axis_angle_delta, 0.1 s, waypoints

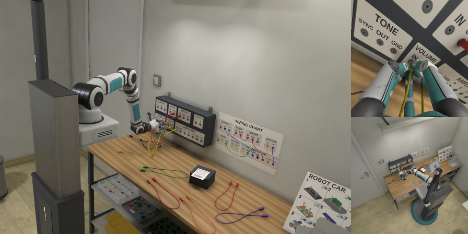R 782 230 923, 99 0 -17, -5 -95 -30, 6, tips 0 -10 145, 11 -3 146, 7 10 146, -7 8 146, -11 -3 146. Base. Camera -544 -1134 1688, 68 65 -34, 71 -70 9

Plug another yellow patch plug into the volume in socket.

position: 0.8 0.0 0.0; rotation: -0.28 0.95 0.16 0.2; gripper: 3.0; thumb: 0.0 2.5 -2.0; index: -3.6 1.2 -3.4; middle: -2.2 -3.2 -3.4; ring: 2.3 -2.9 -3.3; little: 3.6 1.2 -3.3
base: 0.0 -0.1 0.0
